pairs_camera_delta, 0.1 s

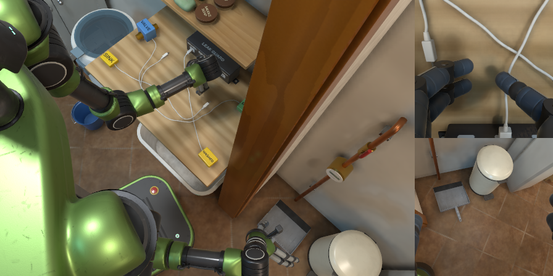R 231 339 1085, 63 22 75, 47 66 -59, 126, tips 0 -75 146, 12 74 147, -12 74 147. L -43 -213 1384, -2 36 93, -64 -72 26, 23, tips 0 21 145, 12 -19 147, -12 -19 147. Base. Camera 1271, 2 -36 -93

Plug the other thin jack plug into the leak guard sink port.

R: position x=+0 y=+0 z=+0 rotation rx=+0.0 ry=+0.0 rz=+0.0 | L: position x=+23 y=+48 z=-12 rotation rx=-0.3 ry=-0.1 rz=-0.8 grip=-1 thumb thumb_x=+0 thumb_y=+0 thumb_z=+0 index index_x=+0 index_y=+0 index_z=+0 middle middle_x=+0 middle_y=+0 middle_z=+0 | base forward=+0 left=+0 turn_left=+0.0
